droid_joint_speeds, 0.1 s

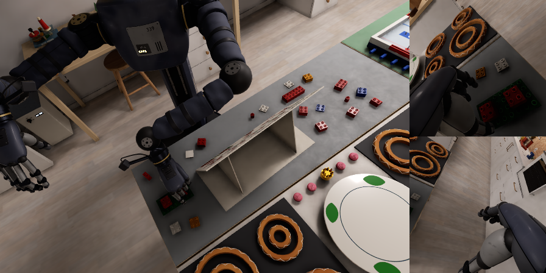R joints 85 43 -53 92 -111 91 -154, 610 -226 334, 0 0 -100, 97 25 0, 96, tips 15 -12 123, 21 106 124, 4 106 125, -13 107 122, -28 104 102. L joints 83 15 -100 84 48 -85 104, 614 54 61, 0 0 -100, -87 -49 0, 50, tips 15 -1 124, 15 -89 126, 6 -43 74, -10 -40 66, -22 -40 59. Torso joints 667. Base. Camera 893 267 796, -55 -12 -83, 4 98 -17

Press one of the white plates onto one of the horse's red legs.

[0.00, 0.00, 0.00, -0.01, 0.00, 0.00, -0.01, 0.00, 0.000, 0.000, 0.000, 0.000, 0.000, 0.000, 0.000, 0.000, 0.000, 0.000, 0.000, 0.000, 0.000, 0.000, 0.000, -0.06, -0.18, 0.02, -0.50, 0.00, 0.24, -0.29, 0.59, 0.000, -0.045, -0.074, 0.002, 0.067, -0.108, 0.000, 0.000, 0.000, 0.000, 0.000, 0.000, 0.000, 0.000, 0.000, 0.000, 0.000, 0.000, 0.00]
